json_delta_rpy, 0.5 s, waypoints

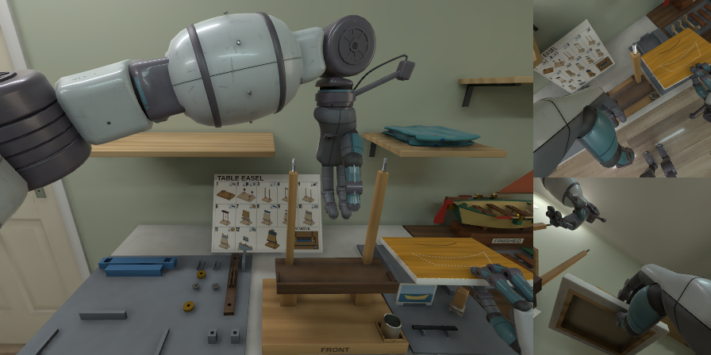R 663 -464 997, 100 -1 5, -5 -1 100, 12, tips 22 45 151, 34 77 154, 9 78 154. L 629 -137 1199, -62 -1 -79, -79 0 62, 55, tips 21 -19 154, 33 -95 155, 9 -95 155. Base. Head 0 20. Camera 242 0 1390, 94 0 -34, 0 -100 0

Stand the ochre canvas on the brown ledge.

{"right": {"position": {"x": -115.8, "y": 39.7, "z": 21.6}, "rotation": {"roll": 0.0, "pitch": -18.5, "yaw": 0.5}, "grip": 0.00, "thumb": {"thumb_x": 2.9, "thumb_y": 15.0, "thumb_z": -5.0}, "index": {"index_x": -1.3, "index_y": -9.6, "index_z": -3.1}, "middle": {"middle_x": -0.1, "middle_y": -10.0, "middle_z": -5.0}}, "left": {"position": {"x": -15.4, "y": 3.3, "z": 28.6}, "rotation": {"roll": -0.1, "pitch": 6.7, "yaw": 0.0}, "grip": 0.22, "thumb": {"thumb_x": 0.9, "thumb_y": -20.6, "thumb_z": -2.9}, "index": {"index_x": 0.0, "index_y": 16.7, "index_z": -2.0}, "middle": {"middle_x": 0.0, "middle_y": 16.3, "middle_z": -3.0}}, "base": {"forward": -0.1, "left": 0.0, "turn_left": 0.0}, "head": {"pan": -0.1, "tilt": 0.0}}
